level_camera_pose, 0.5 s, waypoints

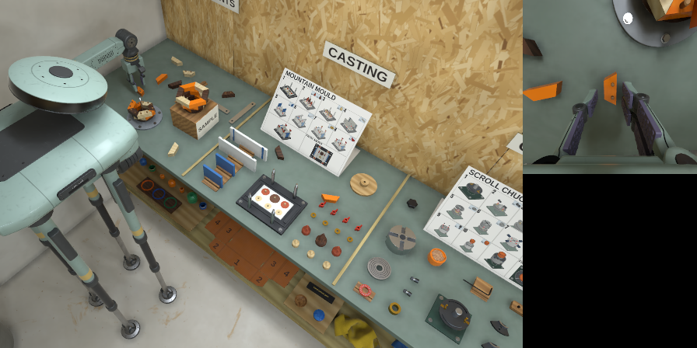R -525 1263 1437, 0 100 0, -71 0 -70, 40. Base. Camera 1318, 4 81 59, 100 -5 0
R369816609500600500429500430040 B500500500

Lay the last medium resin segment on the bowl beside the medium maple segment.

R369821609500600500430500429040
